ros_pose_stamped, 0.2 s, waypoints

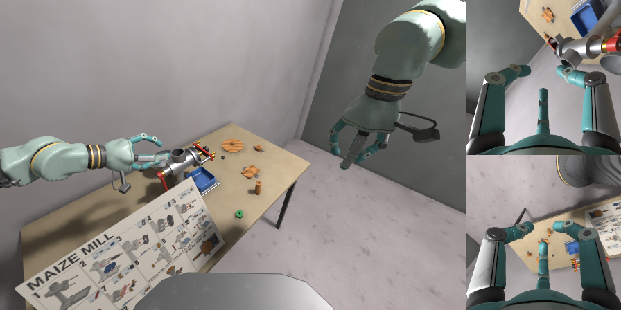R 424 -265 1198, 0 0 -100, 7 100 0, 38, tips 0 -27 146, 24 13 147, -24 14 146. L 528 239 1116, 64 -61 -47, -15 50 -85, 47, tips 0 32 146, 27 -16 147, -27 -16 147. Base. Camera 110 3 1468, 76 1 -65, 1 -100 0
right_pose: {position: {x: 0.4242, y: -0.2649, z: 1.1980}, orientation: {x: 0.034, y: 0.999, z: 0.002, w: 0.000}}
right_gripper: {position: 0.0378}
right_thumb: {thumb_x: 0.0000, thumb_y: -0.0265, thumb_z: 0.1464}
right_index: {index_x: 0.0236, index_y: 0.0129, index_z: 0.1468}
right_middle: {middle_x: -0.0235, middle_y: 0.0138, middle_z: 0.1463}
left_pose: {position: {x: 0.5280, y: 0.2385, z: 1.1160}, orientation: {x: -0.233, y: 0.824, z: -0.445, w: 0.262}}
left_gripper: {position: 0.0474}
left_thumb: {thumb_x: 0.0000, thumb_y: 0.0319, thumb_z: 0.1464}
left_index: {index_x: 0.0273, index_y: -0.0161, index_z: 0.1467}
left_middle: {middle_x: -0.0271, middle_y: -0.0159, middle_z: 0.1466}
base: {forward: 0.0000, left: 0.0000, turn_left: 0.000}

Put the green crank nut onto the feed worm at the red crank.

right_pose: {position: {x: 0.4244, y: -0.2652, z: 1.1975}, orientation: {x: 0.034, y: 0.999, z: 0.003, w: 0.000}}
right_gripper: {position: 0.0376}
right_thumb: {thumb_x: 0.0000, thumb_y: -0.0266, thumb_z: 0.1464}
right_index: {index_x: 0.0237, index_y: 0.0130, index_z: 0.1468}
right_middle: {middle_x: -0.0236, middle_y: 0.0137, middle_z: 0.1462}
left_pose: {position: {x: 0.5282, y: 0.2228, z: 1.1189}, orientation: {x: -0.147, y: 0.859, z: -0.394, w: 0.292}}
left_gripper: {position: 0.0475}
left_thumb: {thumb_x: 0.0000, thumb_y: 0.0322, thumb_z: 0.1465}
left_index: {index_x: 0.0275, index_y: -0.0164, index_z: 0.1468}
left_middle: {middle_x: -0.0274, middle_y: -0.0162, middle_z: 0.1467}
base: {forward: 0.0000, left: 0.0001, turn_left: 0.000}
